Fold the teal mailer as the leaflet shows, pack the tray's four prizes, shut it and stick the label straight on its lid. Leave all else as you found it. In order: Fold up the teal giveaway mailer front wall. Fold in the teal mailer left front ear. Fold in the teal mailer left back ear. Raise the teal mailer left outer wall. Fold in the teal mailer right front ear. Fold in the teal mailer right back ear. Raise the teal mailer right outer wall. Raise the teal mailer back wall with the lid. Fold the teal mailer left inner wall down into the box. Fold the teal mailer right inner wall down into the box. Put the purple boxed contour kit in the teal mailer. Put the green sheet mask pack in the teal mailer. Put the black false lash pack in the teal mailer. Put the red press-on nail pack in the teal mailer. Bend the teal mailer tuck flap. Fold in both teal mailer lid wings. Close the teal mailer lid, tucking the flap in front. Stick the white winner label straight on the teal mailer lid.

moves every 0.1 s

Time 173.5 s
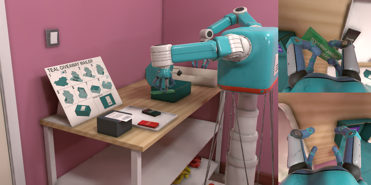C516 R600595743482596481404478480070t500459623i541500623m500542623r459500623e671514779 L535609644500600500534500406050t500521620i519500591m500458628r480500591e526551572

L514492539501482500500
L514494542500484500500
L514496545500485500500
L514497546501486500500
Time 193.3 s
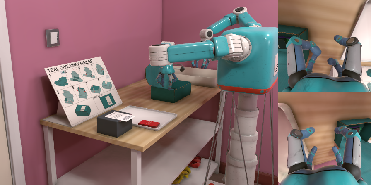C516 R600595743482596481404478480070t500459623i541500623m500542623r459500623e671514779 L538607651500600500532500405067t500540623i519500591m500460623r480500591e525552579

L487497454500516499500
L487497454499516499500
L487498455499516500500e513485454
L488498454500517500500e517483455
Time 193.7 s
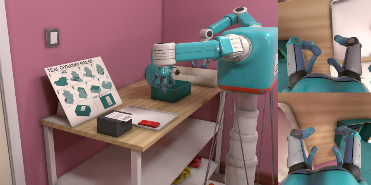C516 R600595743482596481405478480070t500459623i541500623m500542623r459500623e671514779 L533606633500600500511500401067t500540623i519500591m500460623r480500591e530547558

L488498454500517500500e520484456
Re500500499 L487498454500516500500e522483461
L487497454499516500500
L487497454499517500500
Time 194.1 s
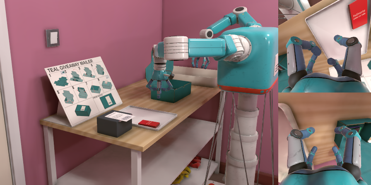C516 R600595743482596481404478480070t500459623i541500623m500542623r459500623e671514779 L526606610500600500483500401067t500540623i519500591m500460623r480500591e540539540

L487499455500517500500
L486502456500515500500
L487507460500512500500
L487512466500509500500
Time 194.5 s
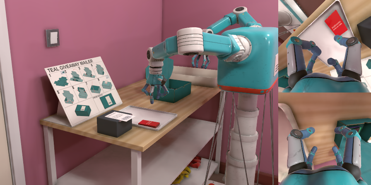C516 R600595743482596481405478480070t500459623i541500623m500542623r459500623e671514779 L520607591500600500461500408067t500540623i519500591m500460623r480500591e551531529

L488517474
L490519481499502500500
L492517486
L494514490
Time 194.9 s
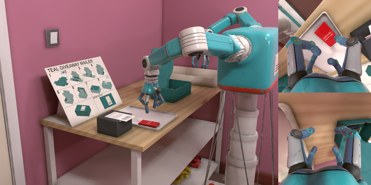C516 R600595743482596481404478480070t500459623i541500623m500542623r459500623e671514779 L515616582500600500457500410067t500540623i519500591m500460623r480500591e552532527

L498507494
L500501498
hold
hold
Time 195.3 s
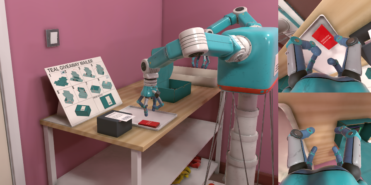C516 R600595743482596481404478480070t500459623i541500623m500542623r459500623e671514779 L514618581500600500457500410067t500540623i519500591m500460623r480500591e552533527

L503507500
L505515500
L505518499
L504518499
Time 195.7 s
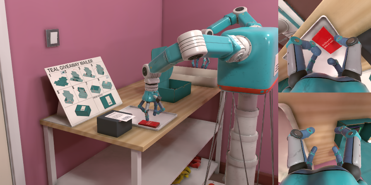C516 R600595743482596481404478480070t500459623i541500623m500542623r459500623e671514779 L516625581500600500457500410067t500540623i519500591m500460623r480500591e551535527

L503515499
L501512501
L501508502
L502504503
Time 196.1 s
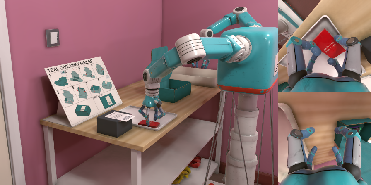C516 R600595743482596481404478480070t500459623i541500623m500542623r459500623e671514779 L517630581500600500457500410067t500540623i519500591m500460623r480500591e550539528

L502502504
L502502504
L500502502
L499502500
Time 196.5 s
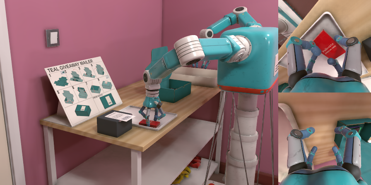C516 R600595743482596481404478480070t500459623i541500623m500542623r459500623e671514779 L517631583500600500457500410067t500540623i519500591m500460623r480500591e549540529

L499501500
hold
hold
Lt500491500m500509500
Lt500486500m500510502
